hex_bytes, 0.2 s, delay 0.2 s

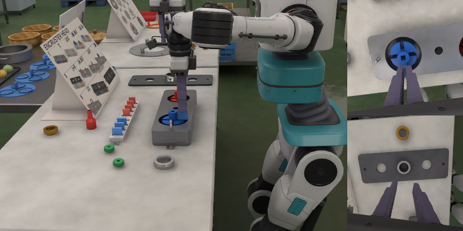R -37 460 1754, 0 100 0, 95 0 -31, 35. L 3 541 1282, 0 100 0, 9 0 100, 7. Base. Camera 633, -2 41 91, 100 4 0

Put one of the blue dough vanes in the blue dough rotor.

800800800800800800BA08037F5800800800800FFC800800800
